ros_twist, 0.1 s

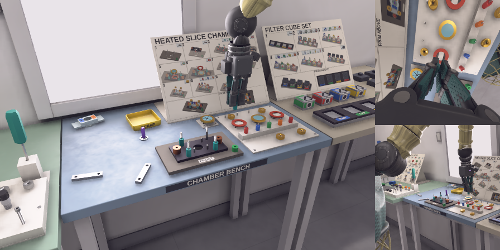R 558 -475 95, 0 -1 -100, -73 68 -1, 7. Base. Camera 298 285 440, 44 -76 -48, -87 -49 -2

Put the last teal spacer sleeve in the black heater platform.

twist: {linear: {x: 0.062, y: 0.223, z: 0.056}, angular: {x: 0.00, y: 0.00, z: 0.00}}
gripper: {position: 0.000}
cmd_vel: {linear: {x: 0.000, y: 0.000}, angular: {z: 0.00}}
